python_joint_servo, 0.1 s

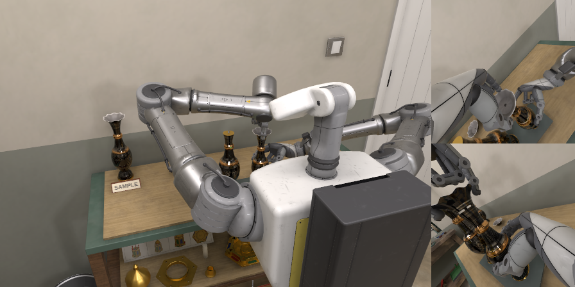R joints 68 73 -80 126 134 -3 23, 532 -72 902, -31 87 -38, 94 34 0, 61, tips 12 10 134, 26 85 135, 8 89 135, -11 47 60. L joints 103 40 -74 126 70 -85 94, 528 -70 1041, 0 1 -100, -96 29 1, 36, tips 13 -14 134, 16 -86 135, 7 -47 74, -11 -43 65. Torso joints 605. Base. Camera -467 382 1593, 85 -23 -48, -28 -96 -3
right.servo_j([1.183, 1.270, -1.402, 2.197, 2.335, -0.047, 0.397])
right.gripper.move(0.061)
right.move_thumb(0.012, 0.010, 0.134)
right.move_index(0.026, 0.085, 0.135)
right.move_middle(0.008, 0.089, 0.135)
right.move_ring(-0.011, 0.047, 0.060)
left.servo_j([1.793, 0.698, -1.289, 2.205, 1.225, -1.480, 1.643])
left.gripper.move(0.036)
left.move_thumb(0.013, -0.014, 0.134)
left.move_index(0.016, -0.086, 0.135)
left.move_middle(0.007, -0.047, 0.074)
left.move_ring(-0.011, -0.043, 0.065)
torso.move(0.605)
base.move(0.000, 0.000, 0.000)

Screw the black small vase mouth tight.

right.servo_j([1.171, 1.266, -1.397, 2.194, 2.330, -0.048, 0.391])
right.gripper.move(0.047)
right.move_thumb(0.015, 0.035, 0.131)
right.move_index(0.024, 0.072, 0.133)
right.move_middle(0.007, 0.077, 0.132)
left.servo_j([1.696, 0.783, -1.217, 2.192, 1.285, -1.211, 1.109])
left.gripper.move(0.021)
left.move_thumb(0.013, -0.028, 0.133)
left.move_index(0.018, -0.072, 0.134)
left.move_middle(0.007, -0.047, 0.071)
left.move_ring(-0.011, -0.044, 0.063)
